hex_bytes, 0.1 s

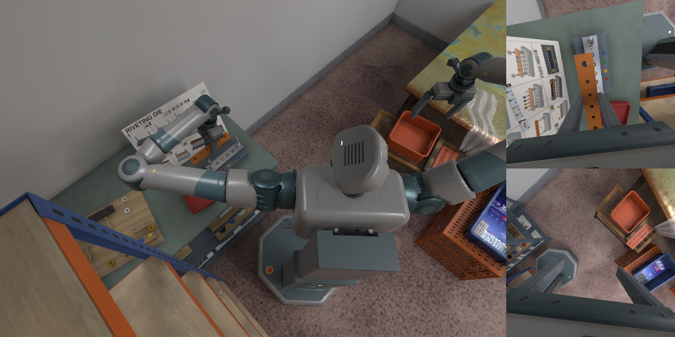R 685 939 659, 0 100 0, 100 0 -4, 128. L -221 1084 609, -11 99 -9, 67 0 -74, 36. Base. Camera 1253, -3 91 42, 100 3 0

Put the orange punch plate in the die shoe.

80280480280080080000086C8348347F38027FCFFF800800800
